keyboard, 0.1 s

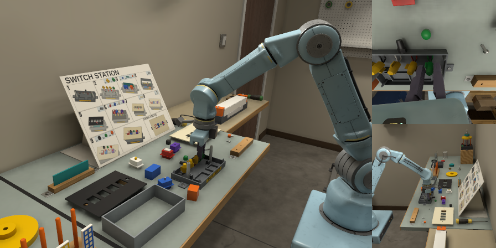R 71 398 825, -1 100 0, 33 0 94, 18. Camera 437, 2 34 94, 100 -5 0

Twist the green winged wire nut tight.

> a1 r5 w1 q10 z10
